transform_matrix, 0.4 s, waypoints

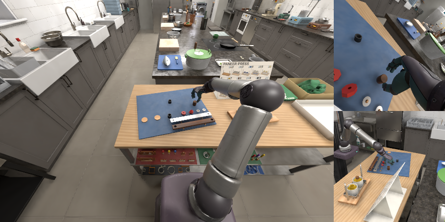R 676 -75 926, 0 0 -100, 92 39 0, 40, tips 15 19 124, 23 74 125, 6 75 125, -10 40 67, -21 39 60. Base. Head 0 48. Camera 21 153 1511, 67 0 -74, 0 -100 0
matrix: -0.386 0.923 0.003 0.676 0.923 0.386 0.000 -0.075 -0.001 0.003 -1.000 0.926; gripper: 0.040; thumb: 0.015 0.019 0.124; index: 0.023 0.074 0.125; middle: 0.006 0.075 0.125; ring: -0.010 0.040 0.067; little: -0.021 0.039 0.060
base: 0.000 0.000 0.000
head: -0.002 0.836

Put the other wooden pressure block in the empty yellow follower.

matrix: -0.386 0.923 0.003 0.676 0.923 0.386 0.000 -0.075 -0.001 0.003 -1.000 0.899; gripper: 0.030; thumb: 0.015 0.024 0.124; index: 0.023 0.069 0.125; middle: 0.006 0.070 0.125; ring: -0.010 0.039 0.066
